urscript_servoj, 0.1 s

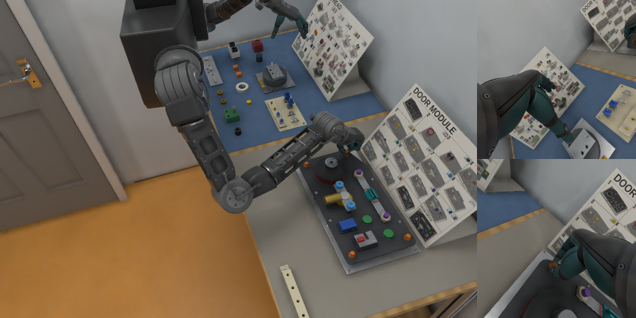R joints 14 32 -27 105 27 -64 12, 543 -191 63, 3 1 -100, 94 34 3, 0, tips 16 36 123, 16 58 125, 7 45 63, -10 43 56. L joints 6 42 -2 142 41 -96 25, 417 252 254, 0 -1 -100, -98 20 0, 96, tips 15 12 123, 21 -106 124, 4 -106 125, -13 -107 122. Torso joints 466. Base. Camera 161 -1026 1097, 0 64 -77, 99 -10 -8
servoj([0.2442, 0.5514, -0.4638, 1.8296, 0.4758, -1.1085, 0.2077]) # right
rq_move(254) # right
set_thumb([0.016, 0.036, 0.123]) # right
set_index([0.016, 0.058, 0.125]) # right
set_middle([0.007, 0.045, 0.063]) # right
set_ring([-0.010, 0.043, 0.056]) # right
servoj([0.0960, 0.7383, -0.0293, 2.4715, 0.7083, -1.6668, 0.4381]) # left
rq_move(0) # left
set_thumb([0.015, 0.012, 0.123]) # left
set_index([0.021, -0.106, 0.124]) # left
set_middle([0.004, -0.106, 0.125]) # left
set_ring([-0.013, -0.107, 0.122]) # left
set_torso([0.466])
set_base([0.000, 0.000, 0.0000])

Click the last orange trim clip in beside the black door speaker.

servoj([0.2434, 0.5517, -0.4635, 1.8303, 0.4755, -1.1071, 0.2078]) # right
rq_move(255) # right
set_thumb([0.017, 0.047, 0.120]) # right
set_index([0.017, 0.048, 0.122]) # right
set_ring([-0.010, 0.042, 0.056]) # right
